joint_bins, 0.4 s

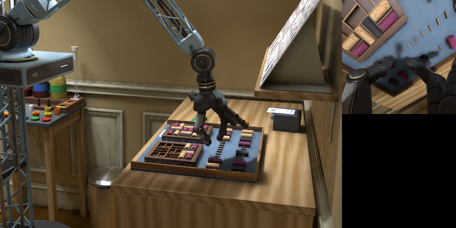R joints 9 52 14 91 -13 30 -43, 835 20 90, 15 7 -99, 61 78 14, 27, tips 0 -26 176, 30 122 159, 0 24 178, -30 125 157. Torso joints 603. Camera 1169 -1505 616, -30 92 -27, 95 31 1

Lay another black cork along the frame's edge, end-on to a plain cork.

130 157 160 76 95 160 36 46 128 128 128 128 129 127 128 128 128 128 128 128 128
